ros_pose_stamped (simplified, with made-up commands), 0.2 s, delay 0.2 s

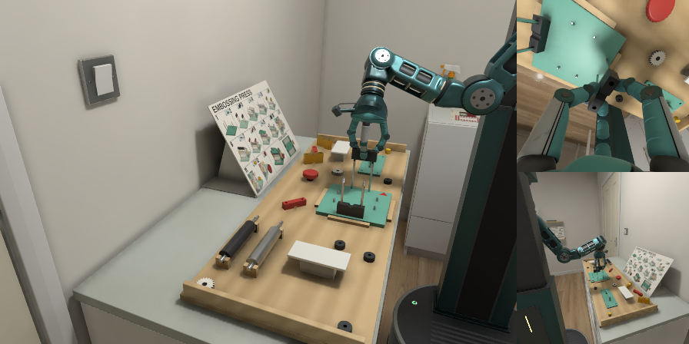R 173 -421 149, -1 0 -100, -100 1 1, 26, tips 0 -14 155, 22 12 153, -22 13 153. Base. Camera 1168 -305 528, -83 -37 -42, -40 92 -1
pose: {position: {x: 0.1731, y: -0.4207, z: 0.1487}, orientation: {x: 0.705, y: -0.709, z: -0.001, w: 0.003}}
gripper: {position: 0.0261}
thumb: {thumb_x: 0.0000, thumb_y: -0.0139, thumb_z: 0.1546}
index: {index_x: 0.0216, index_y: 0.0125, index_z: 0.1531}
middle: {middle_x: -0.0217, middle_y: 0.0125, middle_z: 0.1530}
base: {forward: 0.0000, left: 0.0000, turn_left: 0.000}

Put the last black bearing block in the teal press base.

pose: {position: {x: 0.1731, y: -0.4207, z: 0.1321}, orientation: {x: 0.705, y: -0.709, z: -0.001, w: 0.003}}
gripper: {position: 0.0112}
thumb: {thumb_x: 0.0000, thumb_y: 0.0104, thumb_z: 0.1406}
index: {index_x: 0.0132, index_y: 0.0078, index_z: 0.1496}
middle: {middle_x: -0.0136, middle_y: 0.0083, middle_z: 0.1500}
base: {forward: -0.0001, left: 0.0000, turn_left: 0.000}
